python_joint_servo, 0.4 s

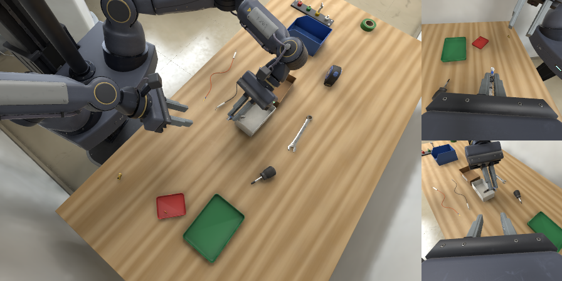R joints 32 14 60 132 89 -14 -126, 424 -43 212, 60 47 -65, 69 -72 12, 40. L joints 27 73 75 64 146 -87 -81, 538 46 168, -32 -71 -63, -91 42 -1, 9. Torso joints 486. Camera 593 -285 772, -12 35 -93, 89 45 5
right.servo_j([0.566, 0.252, 1.048, 2.308, 1.554, -0.245, -2.198])
right.gripper.move(0.040)
left.servo_j([0.474, 1.276, 1.307, 1.112, 2.541, -1.514, -1.412])
left.gripper.move(0.009)
torso.move(0.486)

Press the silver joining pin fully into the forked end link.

right.servo_j([0.659, -0.052, 1.065, 2.437, 1.911, -0.162, -2.437])
left.servo_j([0.359, 1.366, 1.341, 1.129, 2.461, -1.252, -1.210])
left.gripper.move(0.000)
